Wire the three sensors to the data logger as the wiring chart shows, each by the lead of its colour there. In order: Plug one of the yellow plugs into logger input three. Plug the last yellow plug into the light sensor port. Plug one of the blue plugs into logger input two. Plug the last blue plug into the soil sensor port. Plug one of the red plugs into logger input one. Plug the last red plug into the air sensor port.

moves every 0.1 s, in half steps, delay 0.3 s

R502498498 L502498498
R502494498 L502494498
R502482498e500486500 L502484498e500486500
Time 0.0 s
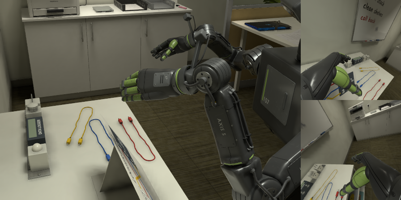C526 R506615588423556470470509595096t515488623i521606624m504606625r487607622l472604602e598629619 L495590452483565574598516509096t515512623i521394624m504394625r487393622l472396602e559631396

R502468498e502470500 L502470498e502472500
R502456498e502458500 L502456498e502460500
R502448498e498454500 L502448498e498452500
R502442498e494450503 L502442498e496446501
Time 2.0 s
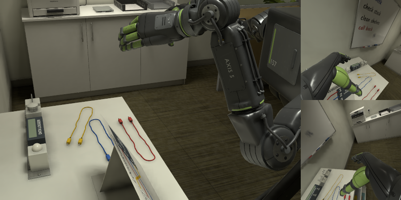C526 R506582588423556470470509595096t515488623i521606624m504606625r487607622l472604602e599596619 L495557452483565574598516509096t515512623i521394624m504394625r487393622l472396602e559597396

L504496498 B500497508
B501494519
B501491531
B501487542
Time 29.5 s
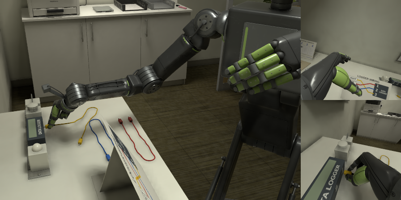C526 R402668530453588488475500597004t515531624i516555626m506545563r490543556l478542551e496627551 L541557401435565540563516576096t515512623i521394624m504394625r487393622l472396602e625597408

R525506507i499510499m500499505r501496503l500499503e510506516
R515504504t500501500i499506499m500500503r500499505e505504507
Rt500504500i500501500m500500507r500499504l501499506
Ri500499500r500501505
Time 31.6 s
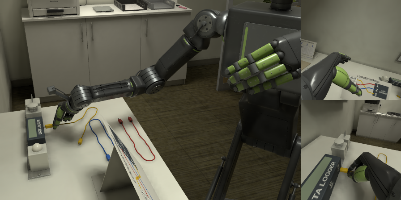C526 R406670531453587488475500597000t513542624i518554626m507544571r490540563l479539557e499629554 L541557401435565540563516576096t515512623i521394624m504394625r487393622l472396602e625597408

Rm500500497r500500497l500500498
R498494496m500500497l500500498
R492494491498498503500
R487492484496498505500m500500497r500501498l500501498
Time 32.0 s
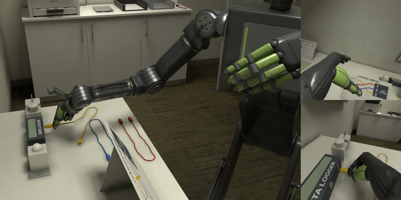C526 R406670531453587488475500597000t512542624i517553626m507544567r490540559l479540554e499629554 L541557401435565540563516576096t515512623i521394624m504394625r487393622l472396602e625597408

R482490481
R479490481496496505500
R481490482m500501499r499502499l500501499
R481488482496496505500
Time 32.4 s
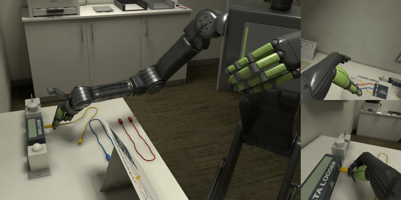C526 R405670530452587487475501597000t512543624i517553626m507544564r491541557l479541552e499629552 L541557401435565540563516576096t515512623i521394624m504394625r487393622l472396602e625597408

R481490482
R480490484
hold
R483490486
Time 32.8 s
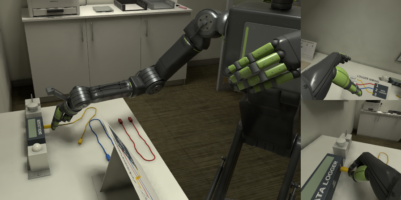C526 R405670529452587486475501597000t511544623i516554626m507545563r490542556l478542551e498628551 L542557401435565540563516576096t515512623i521394624m504394625r487393622l472396602e625597408

R484490488499498504500
R486490489
R486490489
R486490489498496503500
hold
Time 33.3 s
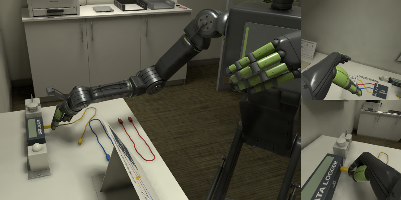C526 R405670529452587487475501597000t511545623i516554626m507545563r490542556l478542551e498629551 L542557401435565540563516576096t515512623i521394624m504394625r487393622l472396602e625597408

hold
R494492495499498502500t506514494i504480492m500500501r500500501l500500501
R503494500502500501500t504497499i501497497m500498503r500500503l501498502
R504492501t503478501i499517500m500497507r500498508l501498505
R506484499t503473501i499525500m500499509r500499505l501498507
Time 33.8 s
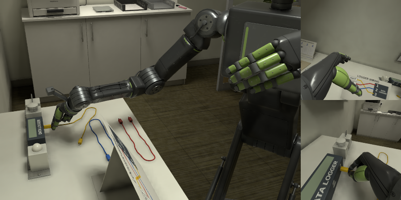C526 R405670529452587486475501597000t512544623i516554626m507545563r490542556l478542551e498629552 L541557401435565540563516576096t515512623i521394624m504394625r487393622l472396602e625597408

R509470502499500502500t501474501i499525500
R512462504t500488500i499512499r500500502l500500503
R514458501500494500500i500502500m499501502l500500502
R518460499500486500500r500500502e504496534
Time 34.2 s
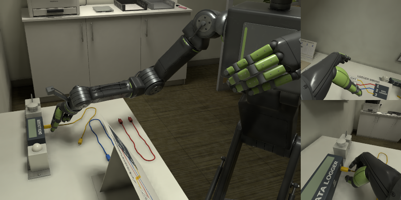C526 R405668529452587487475501597026t515518624i515576626m507543572r490541562l479539558e499629553 L541557400435565540562516576096t515512623i521394624m504394625r487393622l472396602e626597408

R524468496500476500500t500501500m500500501r500500502
R529478492500466500500
R536486490500456500500r500499501
R540494488500450500500
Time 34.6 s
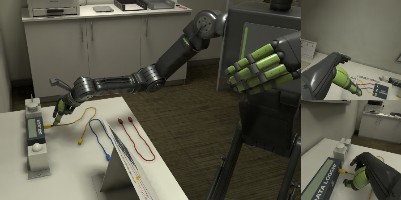C526 R409660529453587482466501594032t515515624i515579626m506544574r490541565l478539560e500629560 L541557401435565540563516576096t515512623i521394624m504394625r487393622l472396602e625597408

R544500486499446502500e535488576
R547502486499444502500
R550504486499444502500
R552506485499444502500
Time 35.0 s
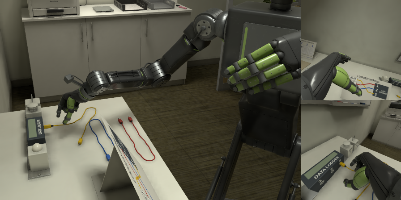C526 R417659526462587467435501576031t515515624i515579626m506543574r490540566l479539560e508628575 L541557401435565540563516576096t515512623i521394624m504394625r487393622l472396602e625597408

R547508486500444500500e522462563
R541508487500446500500e508452557
R534510486502450501500e499452547
R528516487502456501500e490454535
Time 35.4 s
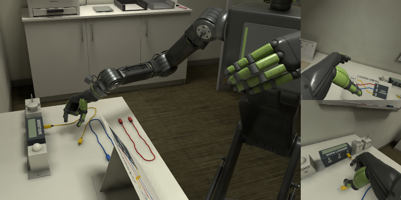C526 R428661523479586454410500543031t515515624i515579626m506543574r490540566l479539560e514622589 L541557401435565540563516576096t515512623i521394624m504394625r487393622l472396602e625597408

R520522490500464500500
R516524492500470500500
R508524496500480500500
R506522499500488500500
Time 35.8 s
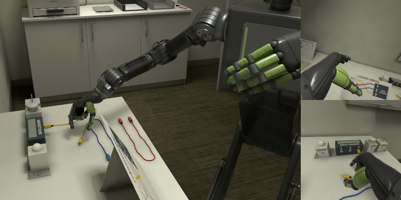C526 R435665520495587450401500511031t515515624i515579626m506543574r490540566l479539560e513612597 L541557401435565540563516576096t515512623i521394624m504394625r487393622l472396602e625597408

R503512500
hold
hold
hold
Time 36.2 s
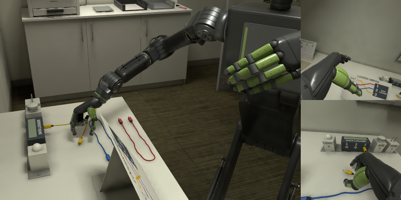C526 R436670519500587450400500500031t515515624i515579626m506543574r490540566l479539560e510609598 L541557401435565540563516576096t515512623i521394624m504394625r487393622l472396602e625597408

R493510502t500505500i500495500
R486522502499500502500
R485528503500500503500i500494500
R489528501t500504500i500494500
R496524502i500494500
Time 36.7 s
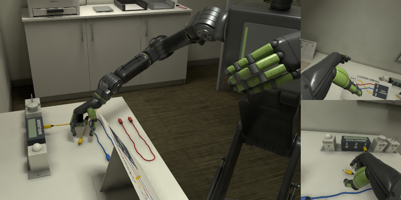C526 R434672519500587450400500500027t515518624i515576626m506543574r490540566l479539560e509610596 L541557401435565540563516576096t515512623i521394624m504394625r487393622l472396602e625597408

R502516501t500504500i500494500
R503512502t499504500i500494500
Ri500494500
Rt498504500i500493499
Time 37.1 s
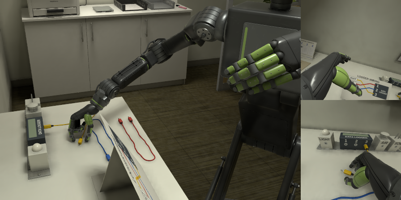C526 R432677519499587450400499500019t516522624i515569626m506543574r490540566l479539560e509612594 L541557401435565540563516576096t515512623i521394624m504394625r487393622l472396602e625597408

Rt498505500i500493500
Rt498505500i500494500
Rt498506500i501494500
Rt498507499i501493499
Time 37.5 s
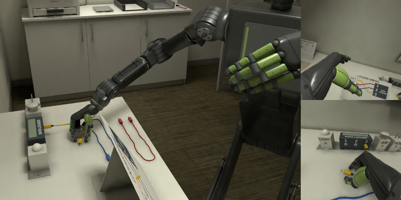C526 R432677519499586450400499499014t517523625i515562626m506543574r490540566l479539560e508612594 L542557401435565540563516576096t515512623i521394624m504394625r487393622l472396602e625597408

Rt498508499i501493499
hold
Rt497501500i500498500
Rt498509498i501492497m500500499r500500499l500500499
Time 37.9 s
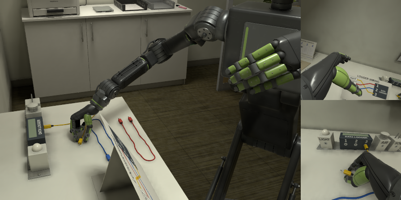C526 R432677519500587450400499499007t518527625i516554626m506543574r490540566l479539560e508612594 L542557401435565540563516576096t515512623i521394624m504394625r487393622l472396602e625597408

Rt499516495i503485493m500500497r500500497l501500497
R504506501t499523492i504480490
R503488500500502500500t499522493i503482491m500500497r500500497l501501497
R502468497498504499500t499522493i503481491m500500497r500500497l501501497
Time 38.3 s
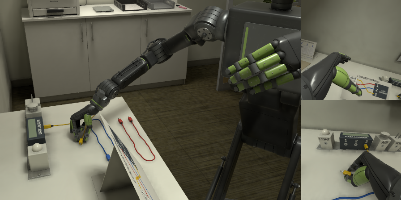C526 R432677519499587450400499499004t518528625i517552625m506543574r490540565l478539559e508612594 L541557401435565540563516576096t515512623i521394624m504394625r487393622l472396602e625597408

R503456490497512498500t500518495i503483493m500500497
R506458487497518495500t501512497i501489496m500500497r500500497l500500498
R506464482495524493500t501509498i502491497m500500497l500500498
R506472479495528491500m500500497r500501497l500500498e509532476
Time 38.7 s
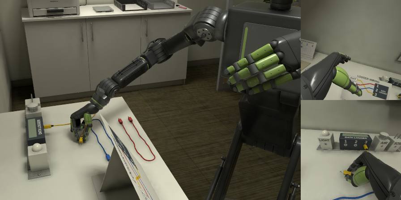C526 R432674519499586450400500502003t516530624i517552625m506543569r490540561l479540555e510612595 L541557401435565540563516576096t515512623i521394624m504394625r487393622l472396602e625597408

R504482475493532489500m500500497l500501498e505534468
R503486474491534488500m500500497
R504490472490534487500
R502492471490534487500m500501499r500501499l500501499
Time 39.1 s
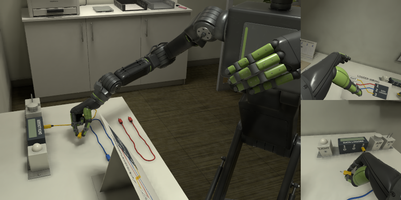C526 R433667514494585447402507521004t516529624i517553626m506544566r490540558l479540553e512619590 L541557401435565540563516576096t515512623i521394624m504394625r487393622l472396602e626597408

R501490470490534487500
R499490469490534487500
R498490468490534487500t502510497r499501499
R495492468490534487500
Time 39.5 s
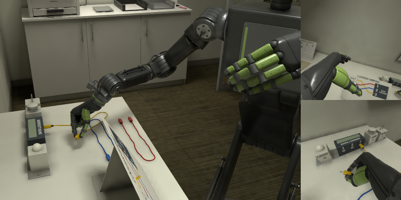C526 R432665508488581443412518545004t516529624i517553626m506544563r490541557l478541551e512627580 L541557401435565540563516576096t515512623i521394624m504394625r487393622l472396602e626597408

R492492465491534488500
R490492464491534485500
R492494465491532485500
R493498467491532485500e483506438
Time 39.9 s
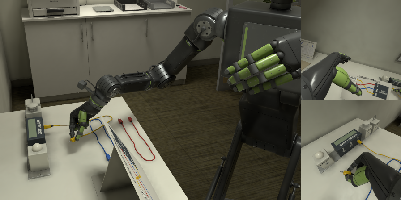C526 R431664501481578441429530563004t517530624i517553626m506544563r490542556l478542551e510633566 L541557401435565540563516576096t515512623i521394624m504394625r487393622l472396602e626597408

R493502469490530487500
R494504472490528490500
R495508478492524491500
R495512483493520492500
